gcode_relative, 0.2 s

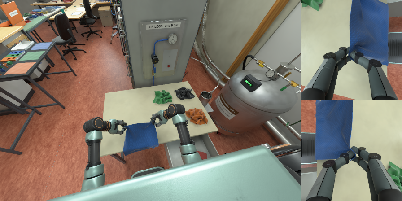R 449 -104 900, 22 48 -85, 97 0 25, 0, tips 0 -4 146, 12 6 148, -12 4 146. L 450 101 899, 22 -49 -84, -97 1 -26, 0, tips 0 4 145, 12 -2 146, -12 -2 147. Base. Head -12 52. Camera 126 -16 1579, 60 -13 -79, -21 -98 0

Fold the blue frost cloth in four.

T1 G91 G1 X33.2 Y0.1 Z-3.2 A0.0 B-2.5 C0.2 S0.0
T2 G91 G1 X32.4 Y0.2 Z-3.8 A0.2 B-2.4 C0.3 S0.0
